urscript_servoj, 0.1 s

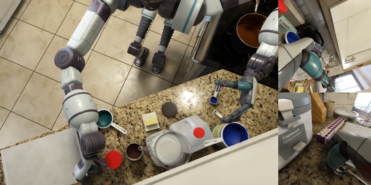R joints 118 11 -69 63 -141 76 -87, 1042 72 28, 25 37 -89, 83 -56 0, 25, tips 21 35 153, 33 80 155, 10 81 155. L joints 83 135 -52 135 83 23 130, 530 447 338, 57 -80 16, -82 -56 11, 119, tips 21 14 152, 30 -130 154, 6 -130 154. Torso joints 282. Camera 786 212 1101, -20 -9 -98, -40 92 0
servoj([2.0620, 0.1858, -1.2056, 1.1055, -2.4647, 1.3178, -1.5270]) # right
rq_move(202) # right
set_thumb([0.021, 0.035, 0.153]) # right
set_index([0.033, 0.080, 0.155]) # right
set_middle([0.010, 0.081, 0.155]) # right
servoj([1.4506, 2.3597, -0.9056, 2.3530, 1.4572, 0.4066, 2.2677]) # left
rq_move(0) # left
set_thumb([0.021, 0.014, 0.152]) # left
set_index([0.030, -0.130, 0.154]) # left
set_middle([0.006, -0.130, 0.154]) # left
set_torso([0.282])

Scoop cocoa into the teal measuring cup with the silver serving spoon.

servoj([2.0573, 0.1889, -1.2073, 1.1105, -2.4656, 1.3157, -1.5251]) # right
set_thumb([0.022, 0.035, 0.153]) # right
servoj([1.4506, 2.3594, -0.9053, 2.3531, 1.4581, 0.4061, 2.2669]) # left
